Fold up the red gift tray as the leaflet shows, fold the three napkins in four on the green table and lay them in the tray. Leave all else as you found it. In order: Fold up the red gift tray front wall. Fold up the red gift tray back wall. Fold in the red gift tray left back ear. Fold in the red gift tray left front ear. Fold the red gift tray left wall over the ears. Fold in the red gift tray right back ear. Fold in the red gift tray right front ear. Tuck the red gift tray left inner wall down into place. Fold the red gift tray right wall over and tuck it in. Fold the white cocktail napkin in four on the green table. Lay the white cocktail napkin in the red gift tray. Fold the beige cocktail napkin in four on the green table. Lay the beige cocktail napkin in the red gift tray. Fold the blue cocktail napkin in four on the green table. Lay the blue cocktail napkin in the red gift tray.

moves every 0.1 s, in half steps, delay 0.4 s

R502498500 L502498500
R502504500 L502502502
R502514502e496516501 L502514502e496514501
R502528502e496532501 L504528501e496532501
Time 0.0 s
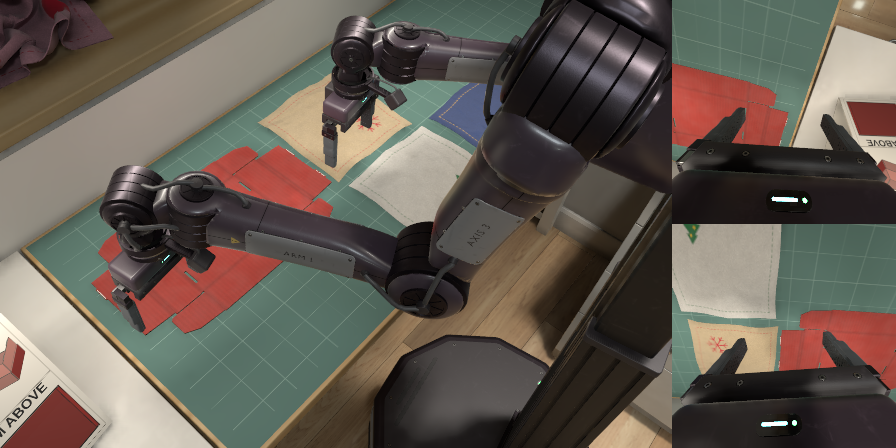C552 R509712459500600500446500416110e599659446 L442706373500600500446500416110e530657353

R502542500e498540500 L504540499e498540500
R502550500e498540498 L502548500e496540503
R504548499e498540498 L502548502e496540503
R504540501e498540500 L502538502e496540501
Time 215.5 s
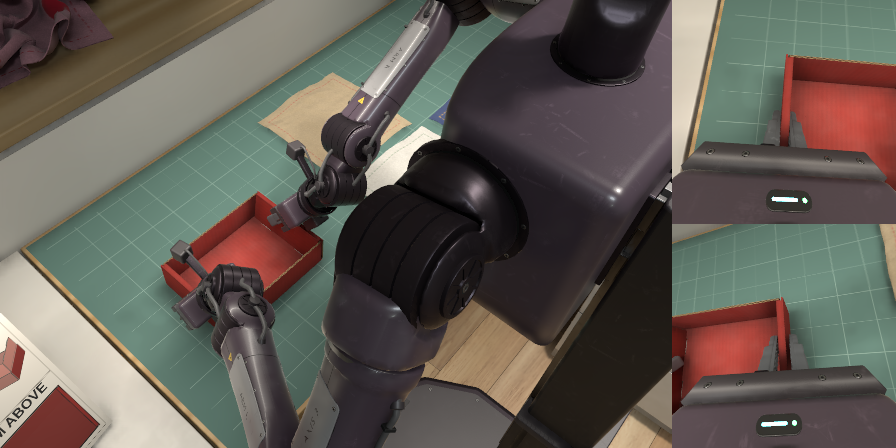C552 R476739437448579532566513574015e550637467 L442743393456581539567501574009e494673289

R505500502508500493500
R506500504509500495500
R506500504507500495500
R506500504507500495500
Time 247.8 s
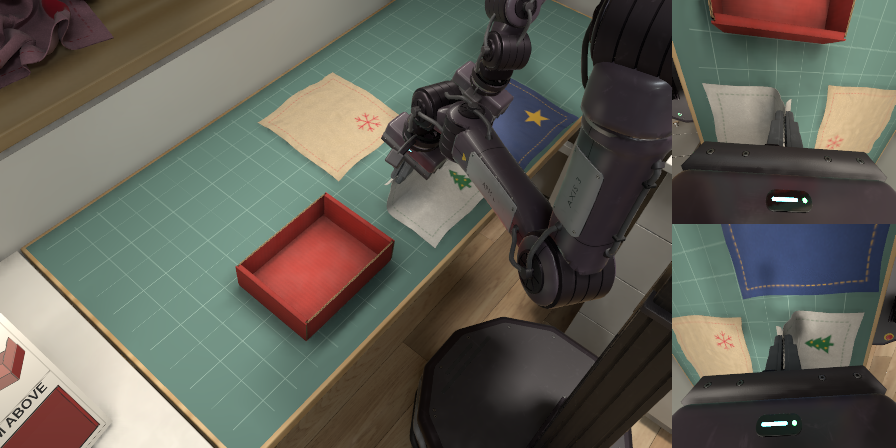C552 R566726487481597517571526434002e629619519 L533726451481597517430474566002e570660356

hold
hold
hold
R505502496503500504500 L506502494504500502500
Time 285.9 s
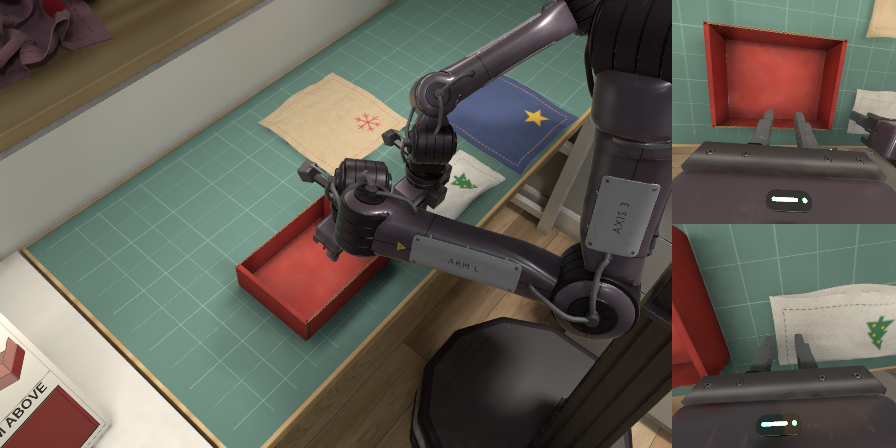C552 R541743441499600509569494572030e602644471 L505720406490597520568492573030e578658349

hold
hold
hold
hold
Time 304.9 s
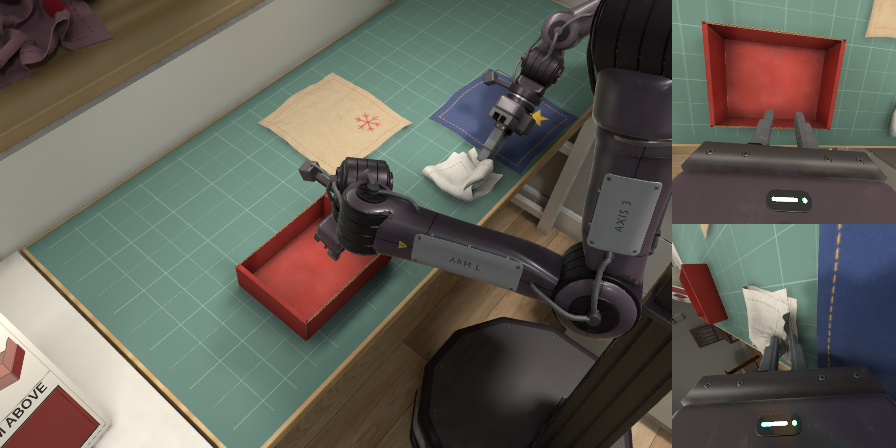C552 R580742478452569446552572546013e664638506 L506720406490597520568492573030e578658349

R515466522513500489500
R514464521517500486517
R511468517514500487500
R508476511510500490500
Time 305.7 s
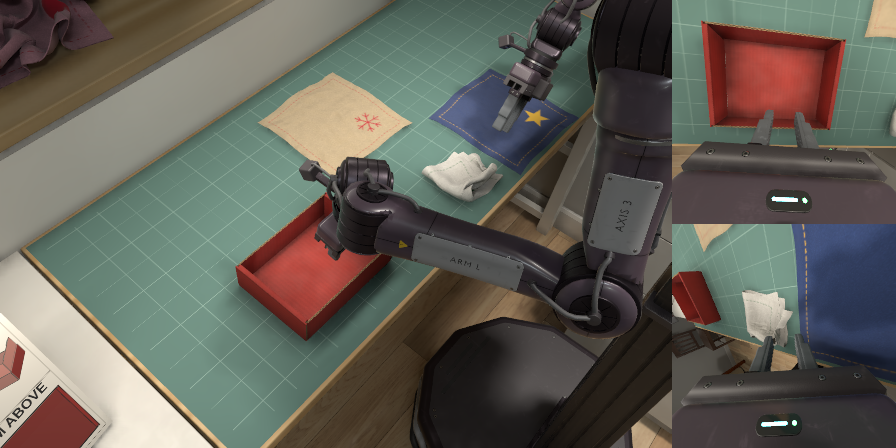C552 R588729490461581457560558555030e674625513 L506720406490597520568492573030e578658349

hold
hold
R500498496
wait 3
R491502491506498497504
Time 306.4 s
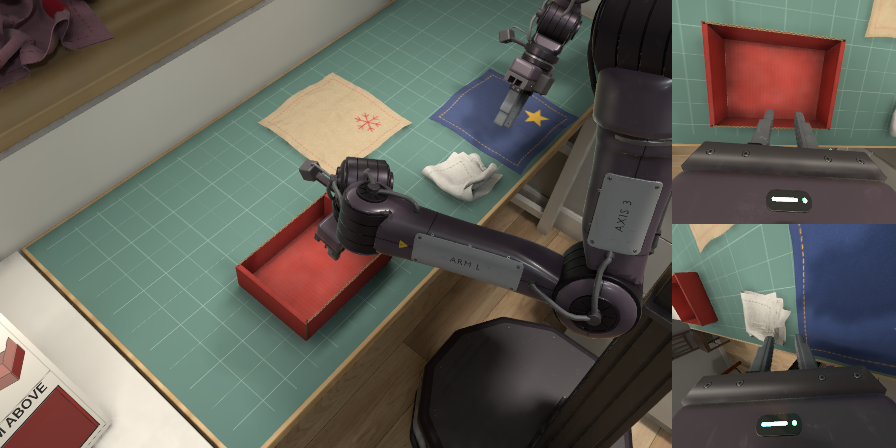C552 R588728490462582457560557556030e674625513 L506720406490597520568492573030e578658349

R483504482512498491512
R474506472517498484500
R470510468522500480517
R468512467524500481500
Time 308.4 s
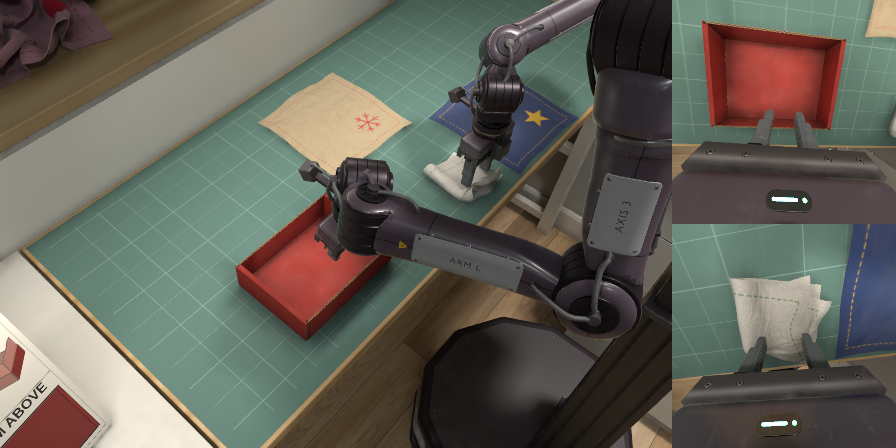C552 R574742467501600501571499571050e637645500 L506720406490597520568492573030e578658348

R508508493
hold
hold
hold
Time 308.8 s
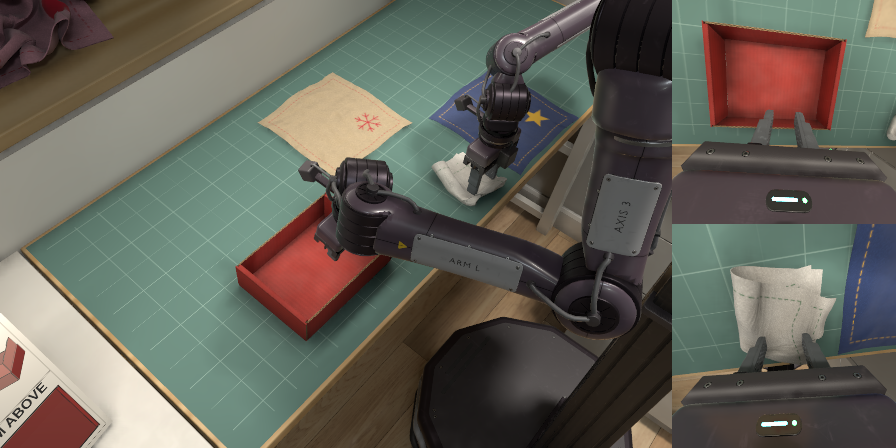C552 R577745464501600501571499571050e639646499 L506720406490597520568492573030e578658349

hold
hold
R504500502
hold
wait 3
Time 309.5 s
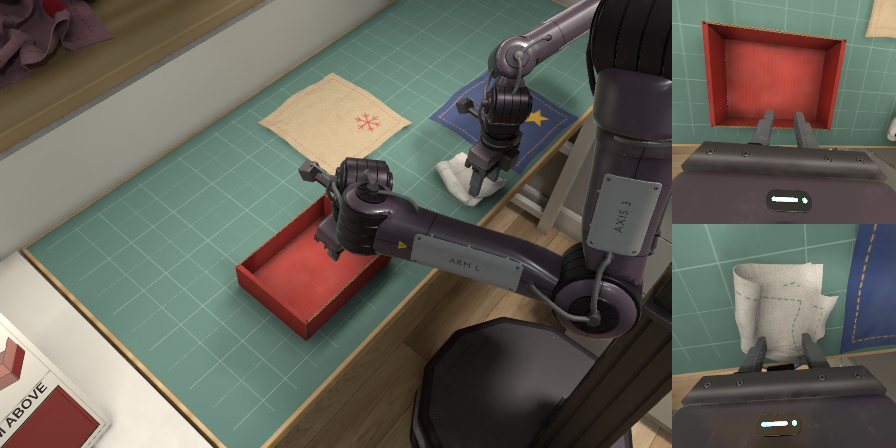C552 R578745464501600501571499571050e639646499 L506720406490597520568492573030e578658348

R503502499
R503504499
R503504499
R502504501
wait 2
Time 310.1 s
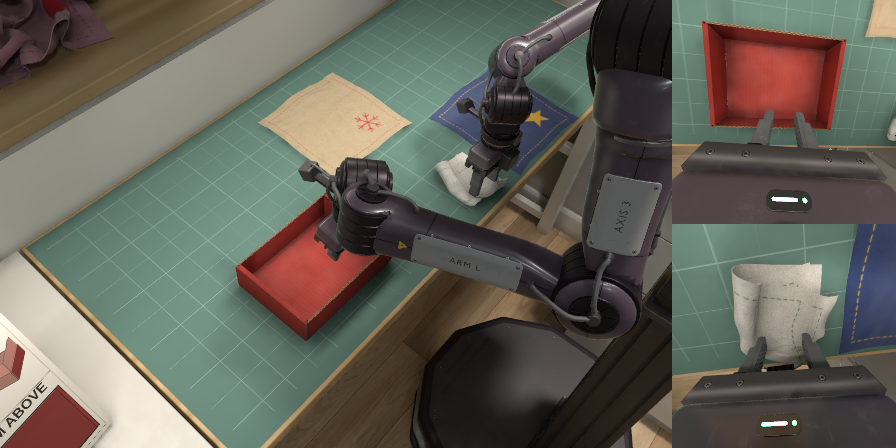C552 R578745464501600501571499571050e639646499 L506720406490597520568492573030e578658348

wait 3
R503504499
hold
hold
R502502501
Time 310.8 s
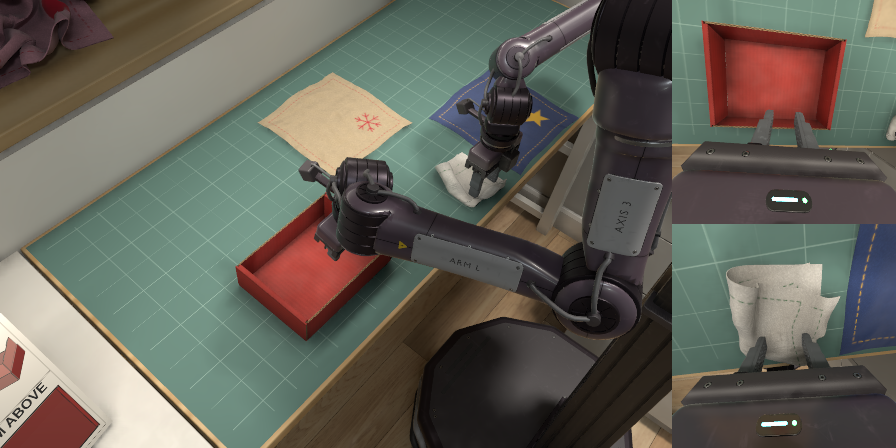C552 R578746464500600500571499571050e639646499 L506720406490597520568492573030e577658348

hold
R499502502
R497502505
R496502507
R496500507
R496500507
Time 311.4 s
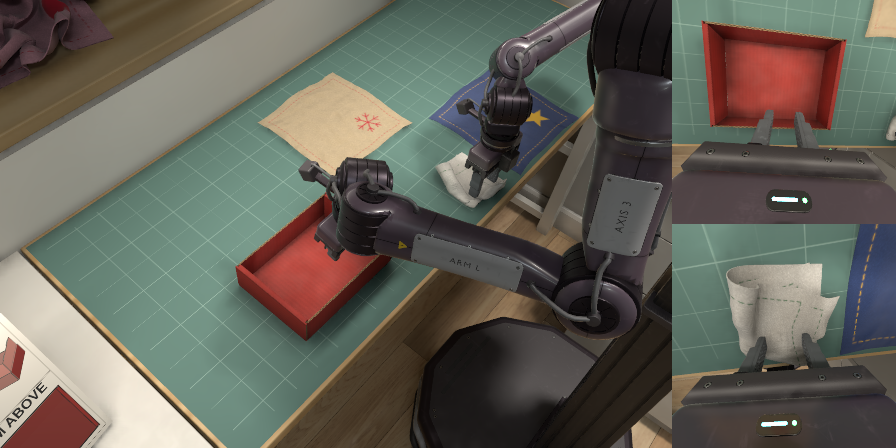C552 R578746464500600500571499571050e639646499 L506720406490597520568492573030e577658349

R494502506
R494500506
R494500506
R496502507
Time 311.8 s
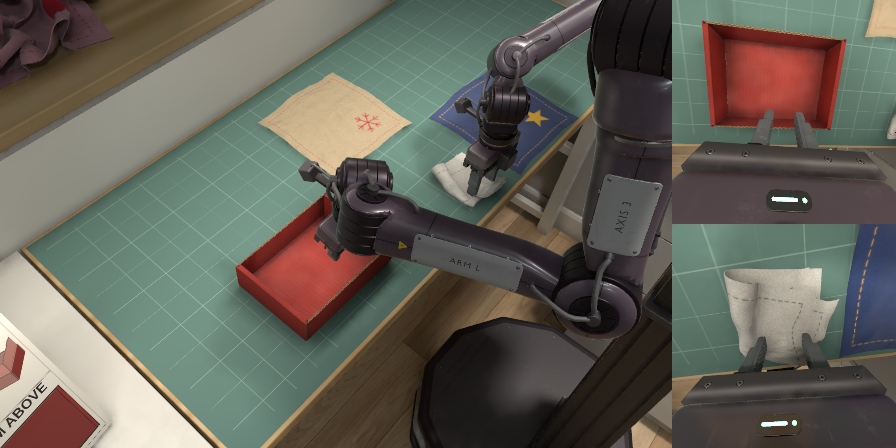C552 R577746465501600500571499571050e639646499 L506720406490597520568492573030e577658349

R497502505
R496500507
R495500509
R494502506
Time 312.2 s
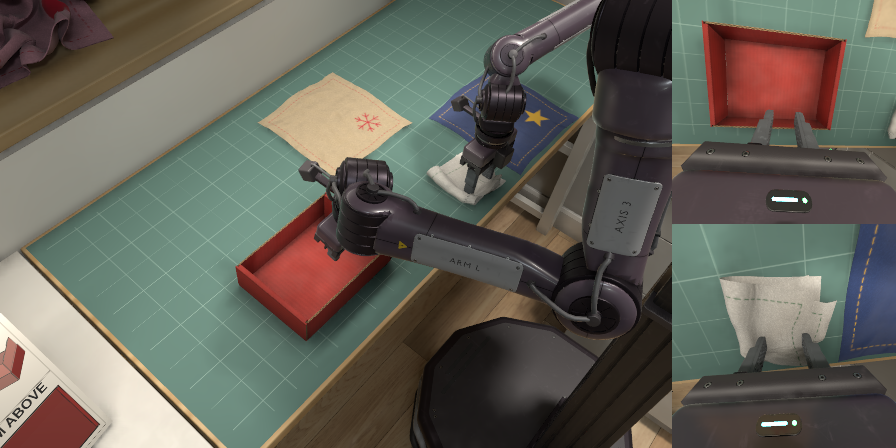C552 R576746466501600500571499571050e638646499 L506720406490597520568492573030e578658349

R495502504
R498502504
hold
hold
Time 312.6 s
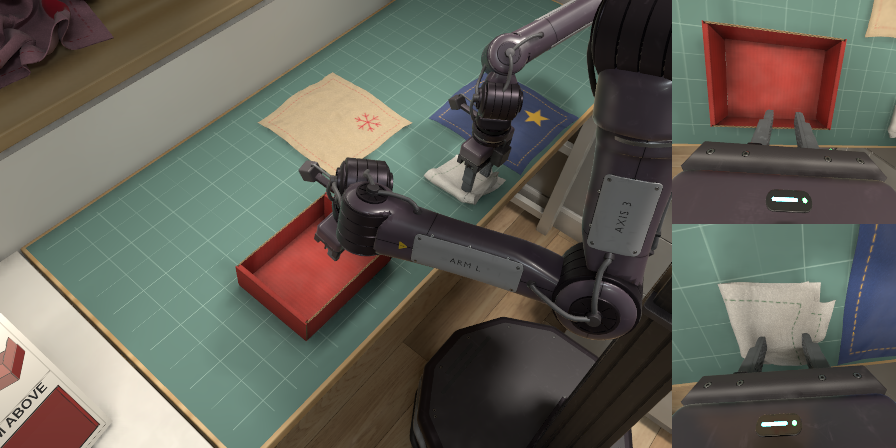C552 R575746468501600501571499571050e637645499 L506720406490597520568492573030e578658349

hold
R502492501
R502480501
R504468500499500502500
R507460499495500504500
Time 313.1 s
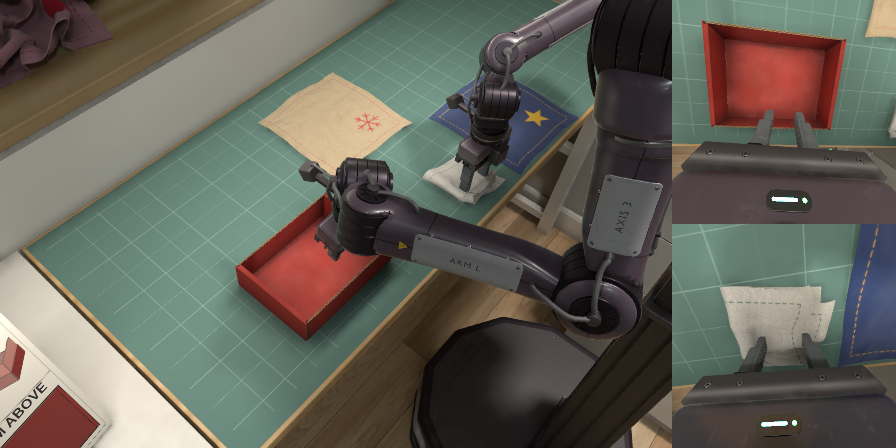C552 R574746468501600501570499571050e636645499 L506720406490597520568492573030e578658349

R514458496490500510500
R519460494485500515500
R521468495483500514500
R518478496487498511500
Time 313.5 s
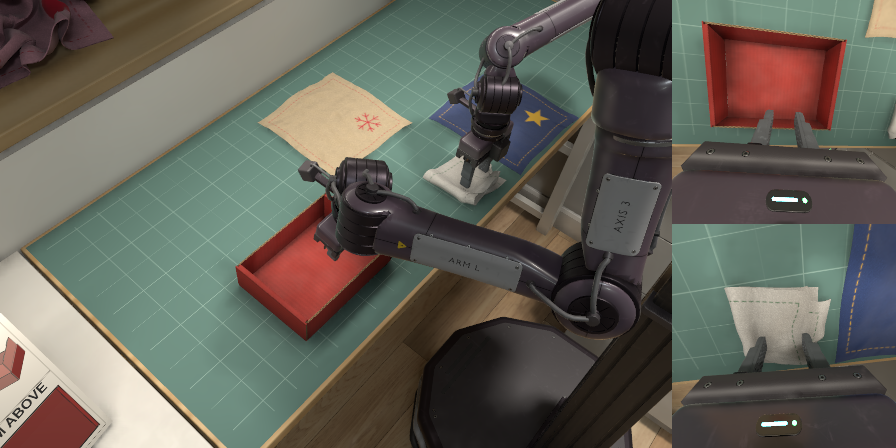C552 R574742469500600500571500571050e638645500 L506720406490597520568492573030e578658349

R509488496492498507500
hold
hold
hold
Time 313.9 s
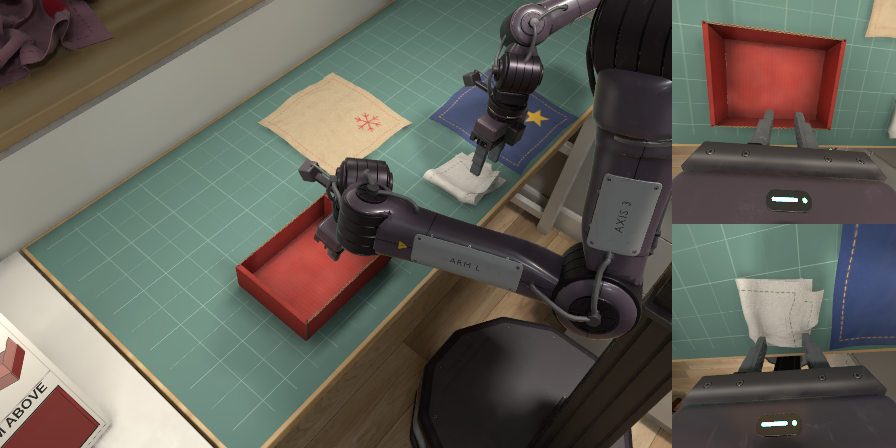C552 R577734468491599491570513570050e648641506 L506720406490597520568492573030e578658348

hold
R503504495505500496504
R502510488512502491510
R500514479517502486500
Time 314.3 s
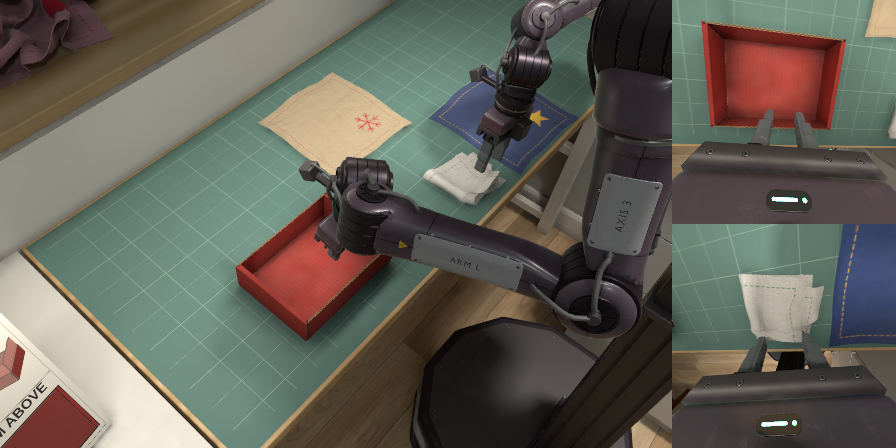C552 R578732467488598487569518570050e652639507 L506720406490597520568492573030e578658349

R499518477517500486508
R500522484512498490500
R503524490506500494500
R506528497
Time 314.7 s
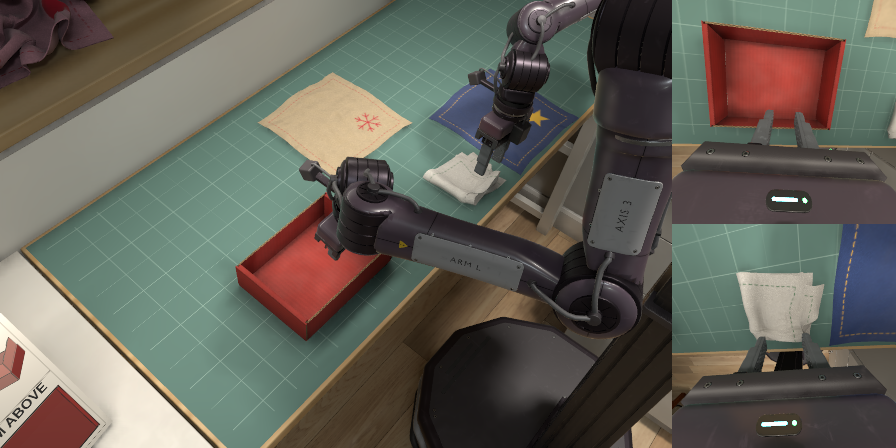C552 R578734466492599491570512570054e649641505 L506720406490597520568492573030e578658349

R505532498
R504526497
R503518499
R502510501
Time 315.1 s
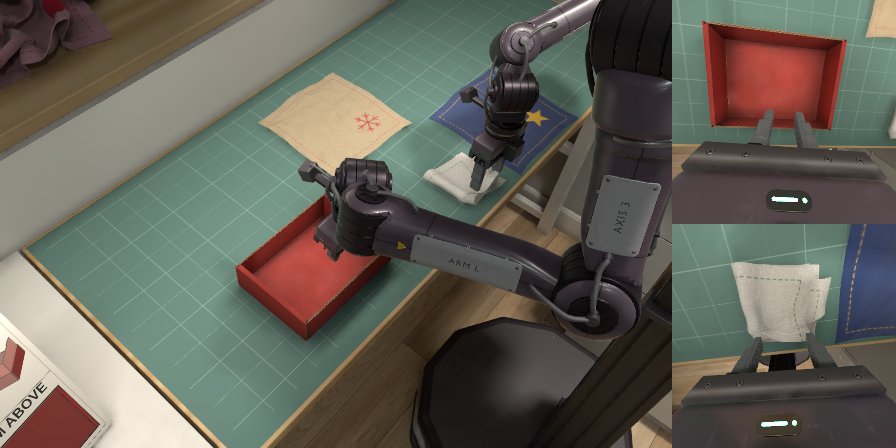C552 R578739462500600500571500571062e640645500 L506720406490597520568492573030e578658348

hold
hold
hold
R503500499
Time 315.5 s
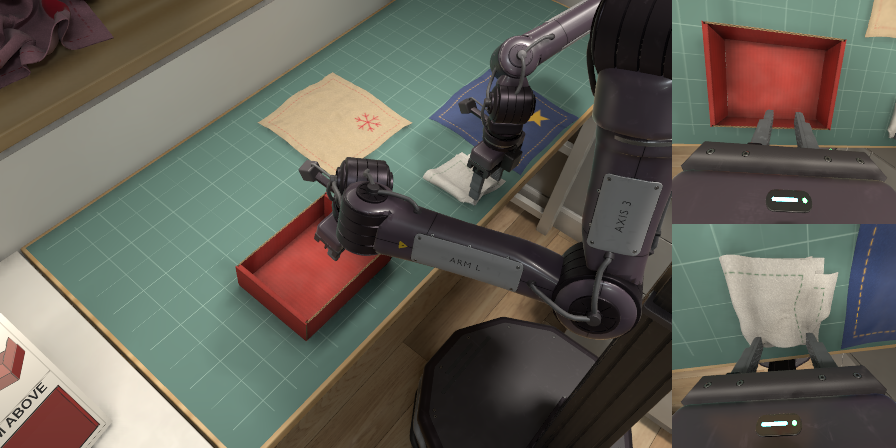C552 R579744462500600500571500571062e640646499 L506720406490597520568492573030e578658348

R503502499
R503504499
R503506499
R503506499
R503506499
hold
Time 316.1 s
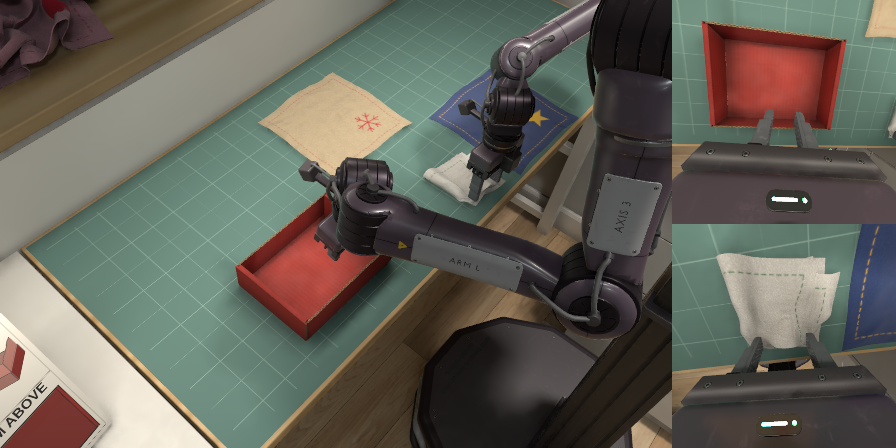C552 R578745462500600500571500571062e640646499 L506720406490597520568492573030e578658348

R503506499
hold
R503506499
hold
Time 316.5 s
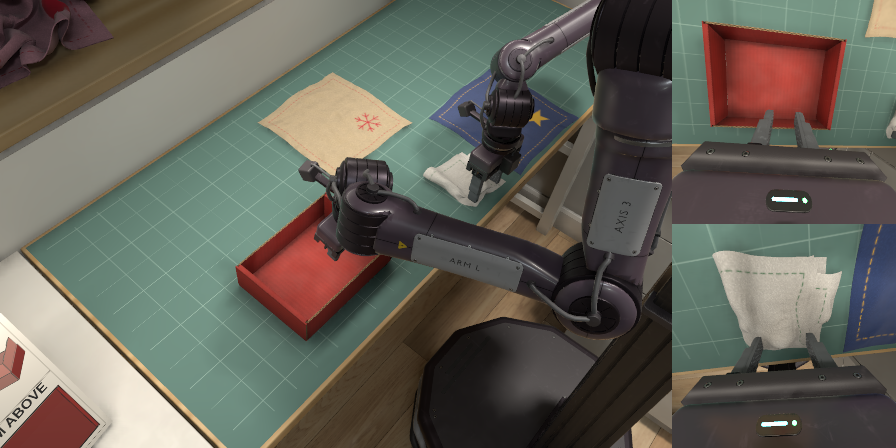C552 R578746462500600500571500571062e640646499 L506720406490597520568492573030e578658348

hold
R503508499
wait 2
R503490499
R504474502499498502500
R503458506
R505448512498500504503
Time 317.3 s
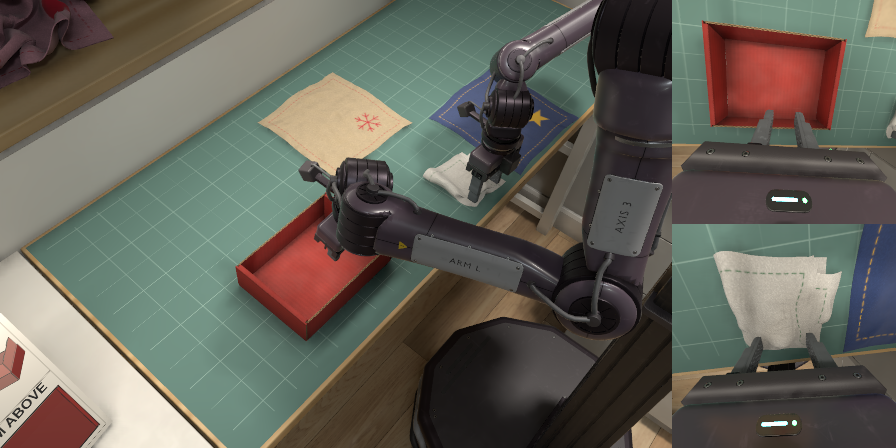C552 R578746462500600500571500571062e639646498 L506720406490597520568492573030e577658349

R507452524494498508500
R509460543491498513505
R507466558489498517500
R505470566490498519503
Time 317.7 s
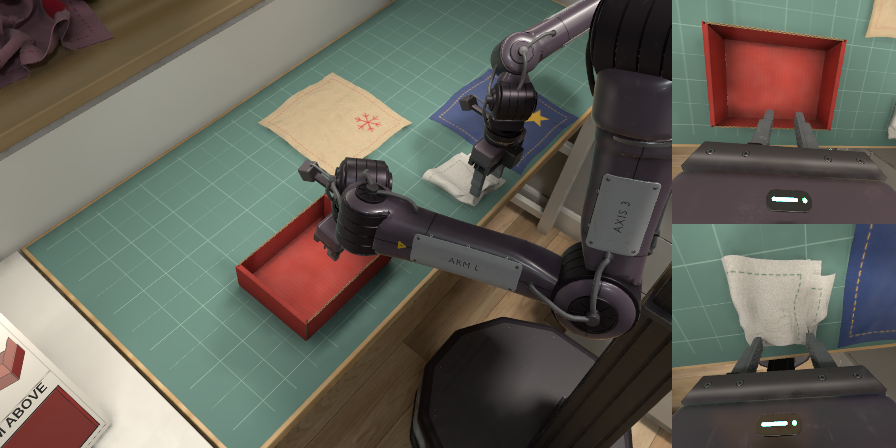C552 R579739463499600500570501571062e642644502 L506720406490597520568492573030e578658349

R504474568491498518500
R503476567494498515504
R500480564498498512500
R496484562499498511504
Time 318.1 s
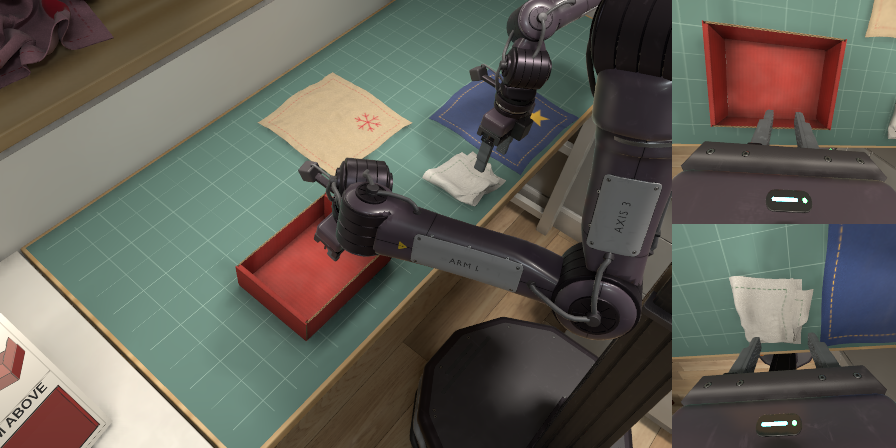C552 R580732472491599494569511572067e651638508 L506720406490597520568492573030e578658349

R491486563500498509500
R489488562502498508500
R490490552502498508500
R494494536
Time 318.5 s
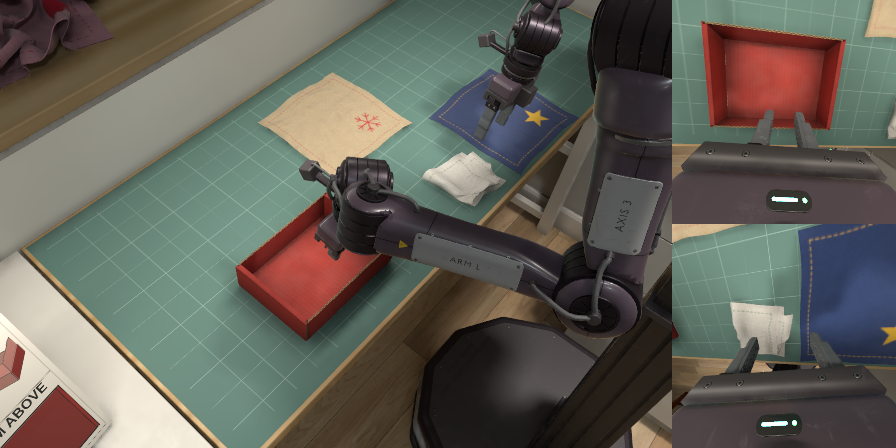C552 R580726487479597489565522572074e662629514 L506720406490597520568492573030e578658349

R498498517
hold
hold
R501498498
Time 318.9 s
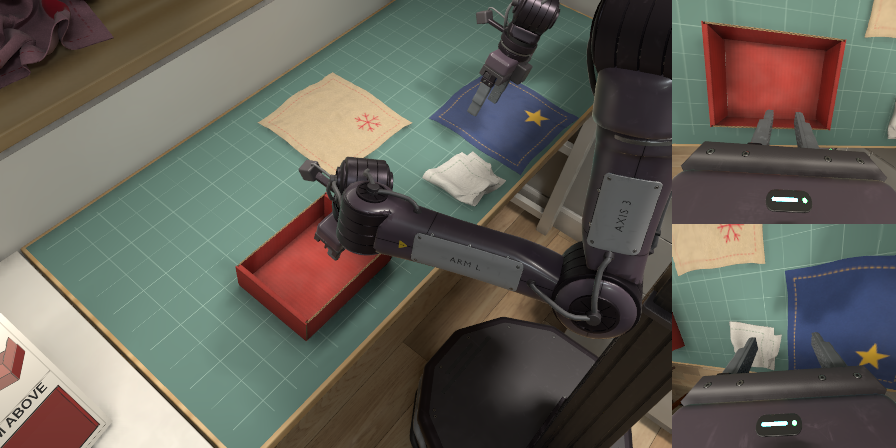C552 R578724501473596489562526574078e665625516 L506720406490597520568492573030e578658349

hold
hold
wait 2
L514498512498500499500
L529498527499500497505
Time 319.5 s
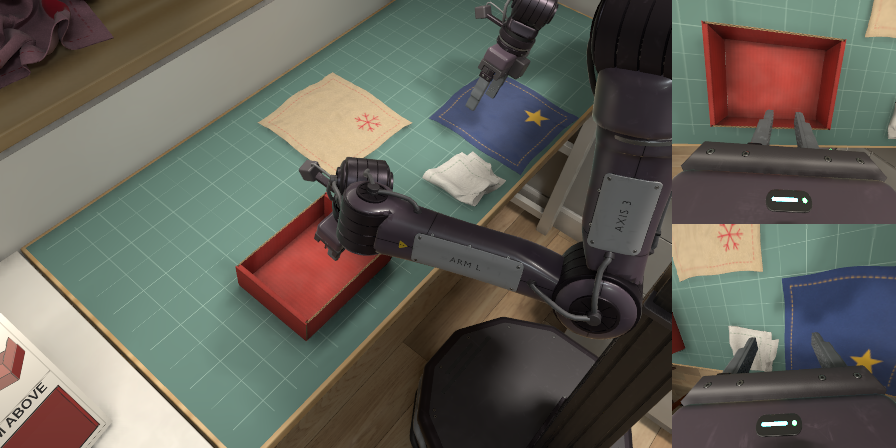C552 R578724503473596489562526574078e665625516 L506720406490597520568492573030e578658348

L544498544497500496500e514506521
L557498555496500495507
R501498498 L561498560497500494500
L560498557495500493503
L560498557494500494500
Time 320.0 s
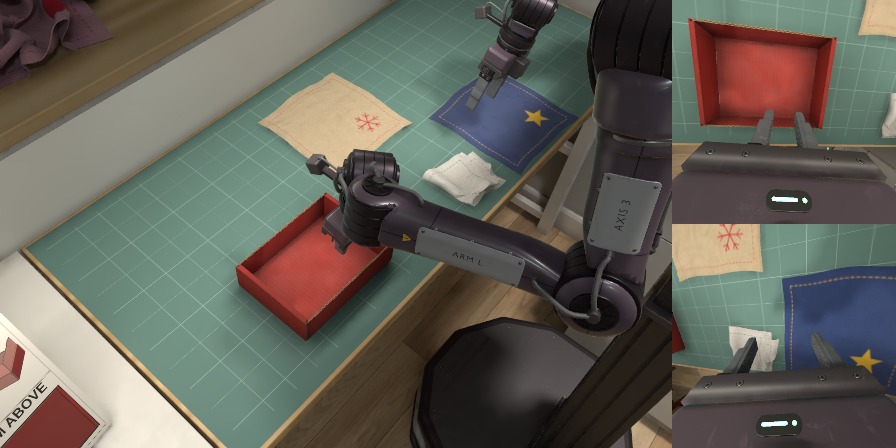C552 R578724503473596489562526574078e665625516 L510720410491598519568492573030e578658349

L560500557496500495500
L560504557496500495500
L561508560496500495500
L564514562497500494500
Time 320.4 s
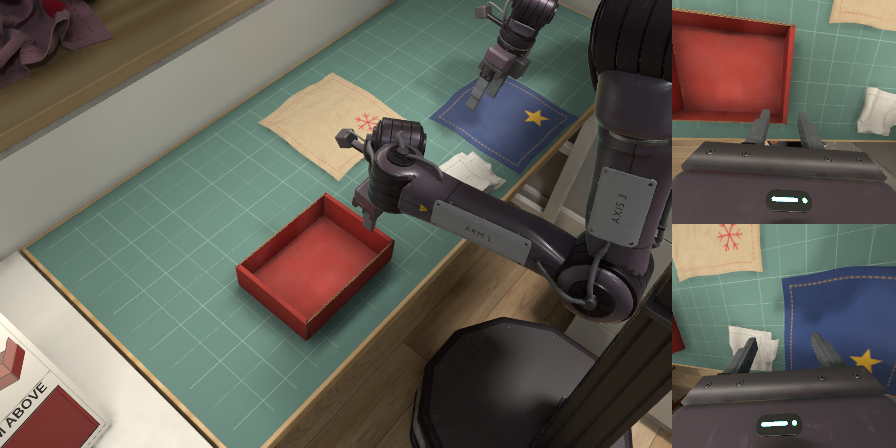C552 R578724503473596489562526574078e665625516 L525720426496599514567492574040e581660355

L566522563495500493503
L565528565494500494500
L563532561496500495504
L556536553497500496500
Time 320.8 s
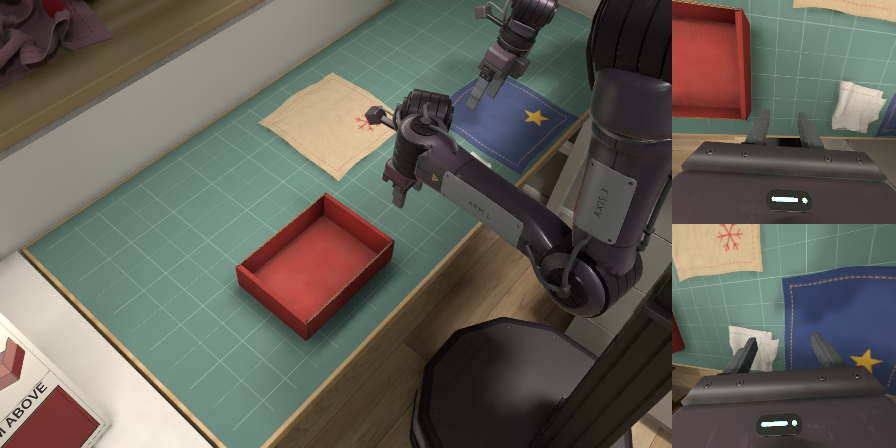C552 R578724503473596489562526574078e665625516 L539722440500599511567492574040e577661358

L547536543497500496500e480502537
L535532532e487500532
L526530523
L517532514500500500500
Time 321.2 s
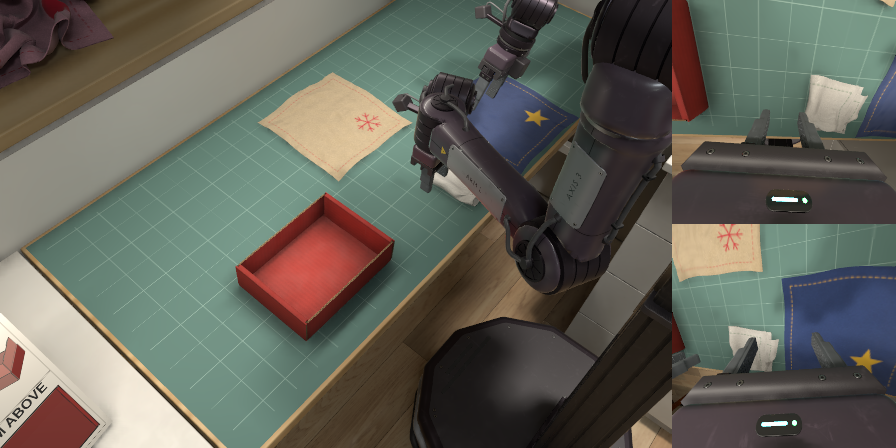C552 R578724503473596489562526574078e665625516 L551728452503600506567493574042e571661364

L512534511
L510534510
L511532506
L505524503
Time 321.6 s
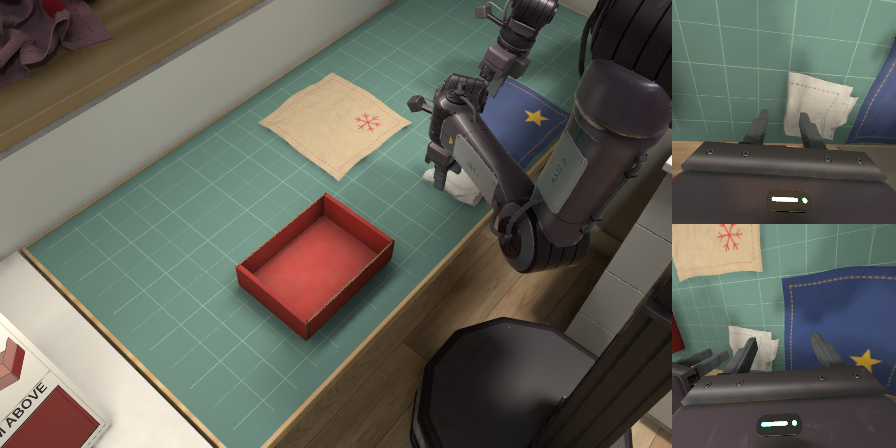C552 R578724503473596489562526574078e665625516 L559737460505600505567494574044e566661372

L503518499
L501510498
hold
hold
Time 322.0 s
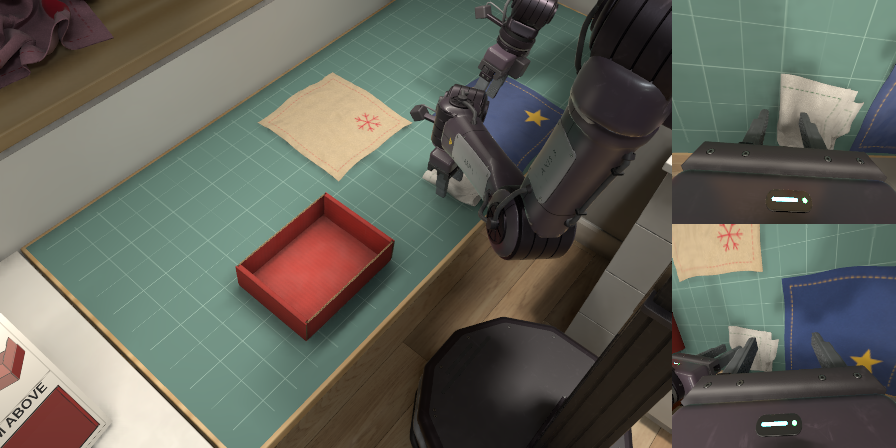C552 R578724503473596489562526574078e665625516 L561744462505600505566494574044e563661375

hold
hold
hold
L498498495
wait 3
